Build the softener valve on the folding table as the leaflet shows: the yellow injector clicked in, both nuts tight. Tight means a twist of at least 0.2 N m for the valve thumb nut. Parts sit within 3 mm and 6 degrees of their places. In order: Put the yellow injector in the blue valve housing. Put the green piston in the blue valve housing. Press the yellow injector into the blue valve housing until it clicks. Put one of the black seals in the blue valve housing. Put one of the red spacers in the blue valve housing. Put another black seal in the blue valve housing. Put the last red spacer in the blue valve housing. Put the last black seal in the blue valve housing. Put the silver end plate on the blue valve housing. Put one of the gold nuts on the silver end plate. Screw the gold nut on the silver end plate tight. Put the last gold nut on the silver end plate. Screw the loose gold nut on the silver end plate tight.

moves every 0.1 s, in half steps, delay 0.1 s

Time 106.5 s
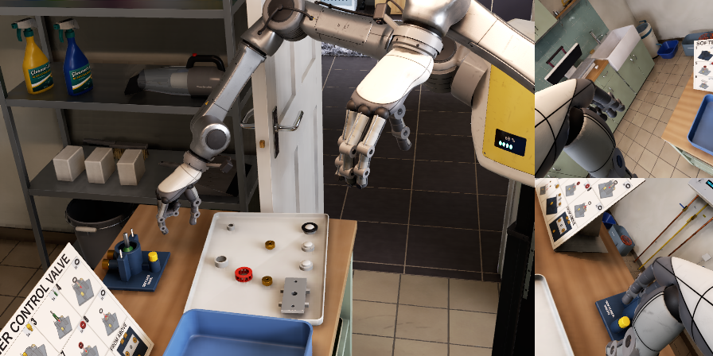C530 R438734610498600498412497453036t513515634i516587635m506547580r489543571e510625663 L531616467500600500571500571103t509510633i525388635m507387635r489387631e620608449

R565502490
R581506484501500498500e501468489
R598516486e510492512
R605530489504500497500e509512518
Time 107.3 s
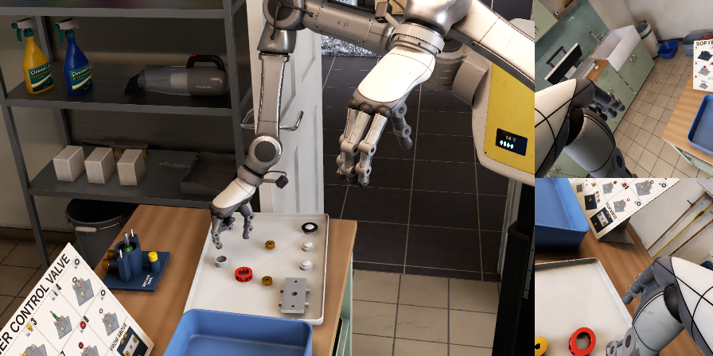C530 R470745606499600500411499454036t513515634i516587635m506547580r489543571e510621662 L532616467500600500571500571103t509510633i525388635m507387635r489387631e620608449

R521550494e482544482
R512534499e489534490
R506516501e496524498
R504504502e498512499
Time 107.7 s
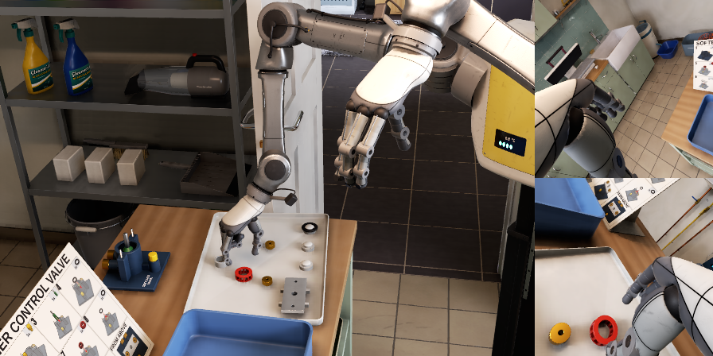C530 R473755605500600500411499454036t513515634i516587635m506547580r489543571e507629660 L531616467500600500571500571103t509510633i525388635m507387635r489387631e620608449

hold
hold
hold
hold
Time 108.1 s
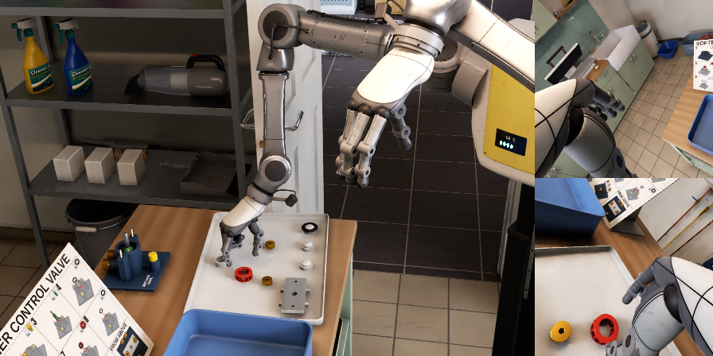C530 R473756605500600500411499454036t513515634i516587635m506547580r489543571e507631660 L531616467500600500571500571103t509510633i525388635m507387635r489387631e620608449

R501506498
R501518498501500498500
R501530498e493534492
R500536500e497540501
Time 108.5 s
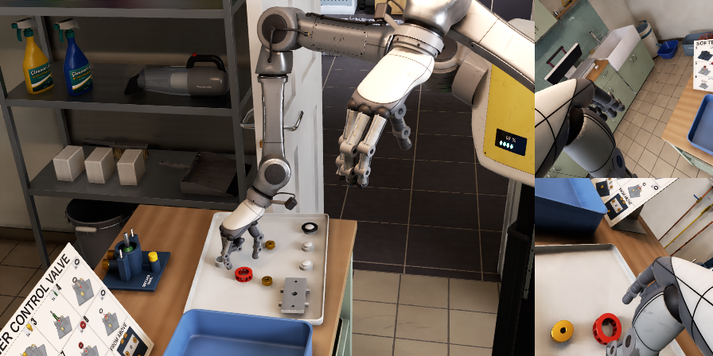C530 R473759605500600500411500454036t513515634i516587635m506547580r489543571e507632659 L532616467500600500571500571103t509510633i525388635m507387635r489387631e620608449

R502536501e496540498
R502528501e495534493
R503520499
R504512502
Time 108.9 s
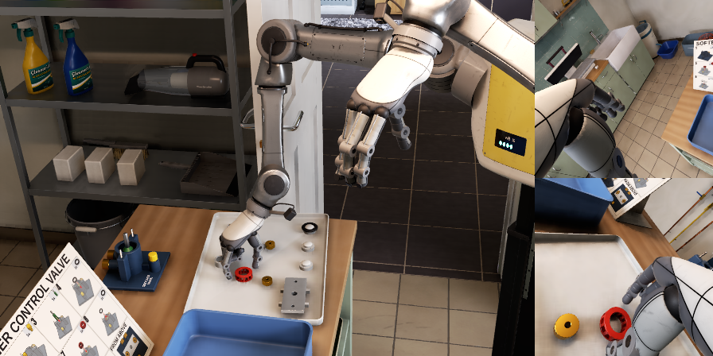C530 R473766605501600500411501454036t513515634i516587635m506547580r489543571e506639659 L531616467500600500571500571103t509510633i525388635m507387635r489387631e620608449

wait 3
R503498499t500501500i500497500
Rt501503500i500495500
Ri500495500
Ri500495500
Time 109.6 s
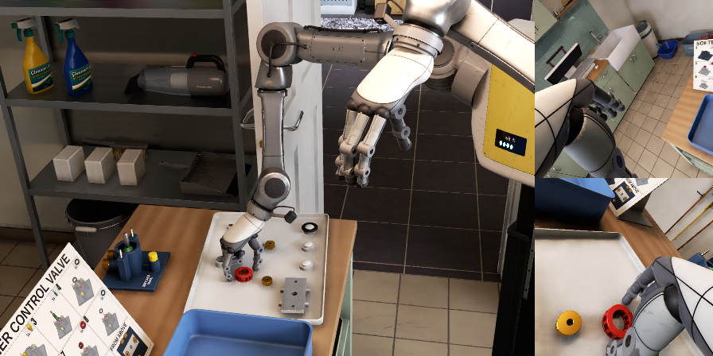C530 R473767605500600500411500454034t513515634i516585635m506547580r489543571e506641658 L531616467500600500571500571103t509510633i525388635m507387635r489387631e620608449

Rt501503500i500495500
Ri500495500
Rt501503500i500495500
Rt501504500i500495500
